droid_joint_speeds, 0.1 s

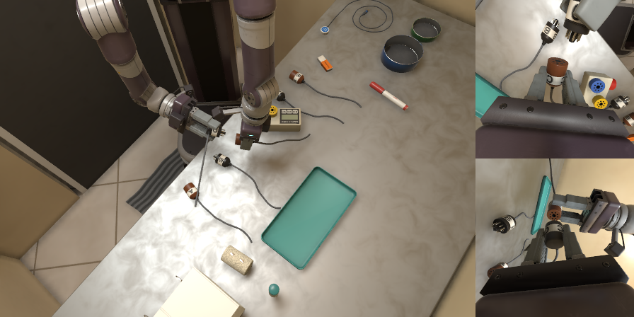R joints -18 79 33 74 -43 -83 59, 455 94 126, 48 86 -18, -31 36 88, 31. L joints 5 62 16 87 38 19 41, 478 184 107, 3 -20 -98, -99 10 -5, 31. Torso joints 899. Camera 932 230 975, -42 -7 -91, 0 100 -8

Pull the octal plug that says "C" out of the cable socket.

[-0.28, -0.90, 0.49, 0.94, 0.76, 0.17, -1.35, 0.99, 0.04, 0.14, -0.17, -0.07, -0.50, 0.03, 0.27, 1.00, 0.000]
